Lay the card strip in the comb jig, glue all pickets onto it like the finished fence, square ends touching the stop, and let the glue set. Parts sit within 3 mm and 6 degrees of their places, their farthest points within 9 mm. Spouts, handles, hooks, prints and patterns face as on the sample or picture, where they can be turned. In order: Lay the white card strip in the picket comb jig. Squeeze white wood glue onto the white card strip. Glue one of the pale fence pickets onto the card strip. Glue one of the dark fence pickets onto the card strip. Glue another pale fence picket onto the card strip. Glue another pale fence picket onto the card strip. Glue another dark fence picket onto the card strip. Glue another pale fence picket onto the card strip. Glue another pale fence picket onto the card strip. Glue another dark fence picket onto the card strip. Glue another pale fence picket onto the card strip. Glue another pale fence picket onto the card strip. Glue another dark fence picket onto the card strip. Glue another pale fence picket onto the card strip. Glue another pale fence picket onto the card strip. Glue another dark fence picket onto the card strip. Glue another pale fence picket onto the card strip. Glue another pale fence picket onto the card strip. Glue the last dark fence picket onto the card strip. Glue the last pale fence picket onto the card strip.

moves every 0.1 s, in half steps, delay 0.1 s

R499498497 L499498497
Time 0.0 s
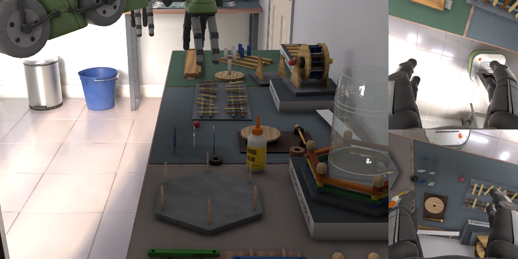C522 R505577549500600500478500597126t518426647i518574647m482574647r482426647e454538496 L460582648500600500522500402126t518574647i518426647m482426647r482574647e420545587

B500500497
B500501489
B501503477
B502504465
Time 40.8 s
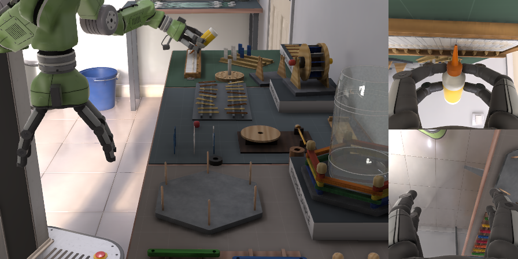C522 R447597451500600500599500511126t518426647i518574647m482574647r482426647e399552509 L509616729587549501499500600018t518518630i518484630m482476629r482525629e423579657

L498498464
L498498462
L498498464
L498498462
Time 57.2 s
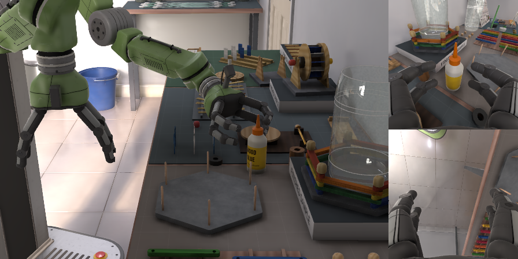C522 R447597451500600500599500511126t518426647i518574647m482574647r482426647e399552509 L530607504548531418414499449058t519537637i518463637m482463637r482537638e441573603

L487482523
L495490510
hold
hold
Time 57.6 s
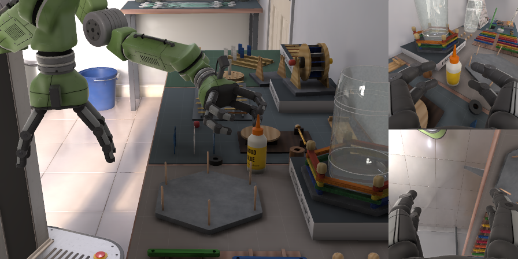C522 R447597451500600500599500511126t518426647i518574647m482574647r482426647e399552509 L528605506548531418414499450058t519537637i518463637m482463637r482537638e439573606

hold
L497490512502502498500t500498497i500503496m500502496r500498496
L492484527506502496500t500491493i500509493m500508493r500492493
L485480553523504485500t500488494i500512494m500512494r500489494
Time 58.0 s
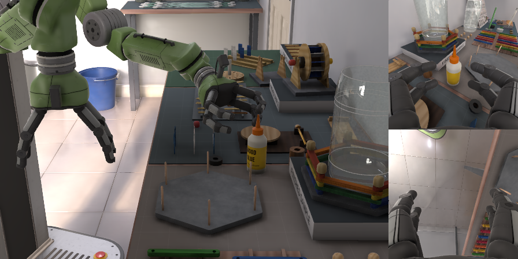C522 R447597451500600500599500511126t518426647i518574647m482574647r482426647e399552509 L528604509547532418413501450050t519533634i518467634m482467634r482533634e438574607

L479480575542508473500i500511497m500511497r500489497e460506537
L475482588564516462500i500510499m500510499r500491499e462504534
L476486592579522457500i500511500m500511500r500488500
L478490592590532458500t500497500i500505500m500505500r500495500
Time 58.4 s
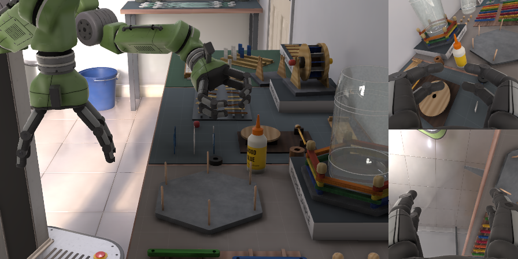C522 R447597451500600500599500511126t518426647i518574647m482574647r482426647e399551509 L523601525550551430414540468028t519525631i518480631m482480631r482520631e430574615

L478494592590540464500t500494500i500505500m500505500r500495500
L478494594588550472500t500495500i500503500r500497500
L478496596587556481500t500496500
L478498596584562491500t500496500
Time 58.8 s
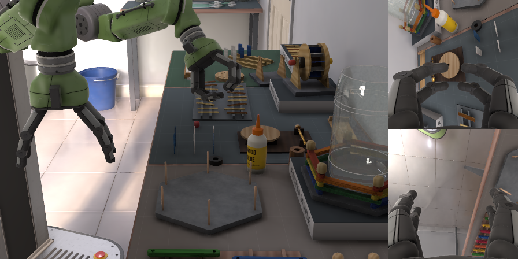C522 R447597451500600500599500511126t518426647i518574647m482574647r482426647e399552509 L518601545544577455425560528018t519519631i518485631m482485631r482515631e429571616

L476502596580570499500t500500499r500498499
L476508598573576508500t500498499i500505498m500505498r500495498
L478516598565580516500t500498500i500501500m500501500r500500499
L480530593556584527500t500498500i500502499m500502499r500499499
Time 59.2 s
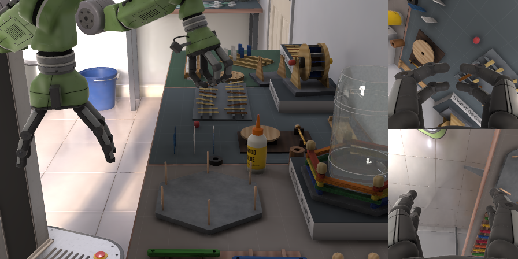C522 R447597451500600500599500511126t518426647i518574647m482574647r482426647e399552509 L513603565525595481455529585013t519516630i518488630m482488630r482512630e434566615

L480542589546584533500t500498501i500498501m500498501r500502501
L483560573532568530500t500499500
L487570555519546521500
L492560533509522511500
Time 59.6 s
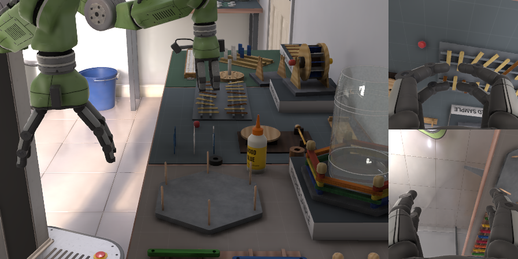C522 R447597451500600500599500511126t518426647i518574647m482574647r482426647e399552509 L509615581502600499498501600012t519514631i518486631m482486630r482514630e439565615

L495540514
L496518504
hold
hold
